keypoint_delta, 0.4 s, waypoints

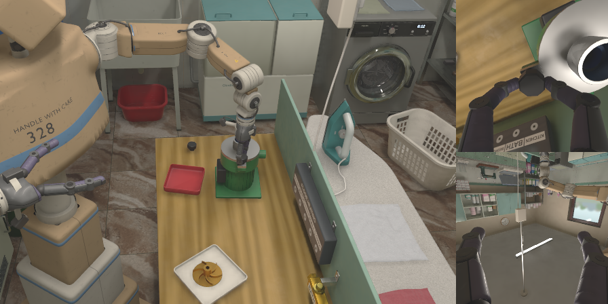R -267 607 698, 66 7 75, -75 -4 66, 126, tips 0 -74 146, 0 74 147. L 99 1026 1238, 0 100 0, 31 0 95, 29, tips 0 23 146, 0 -22 146. Base. Camera 1226, 3 63 78, 100 -5 0

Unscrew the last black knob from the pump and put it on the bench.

R500500500 L499499500465501483535501520t500480492i500529487 B500500500
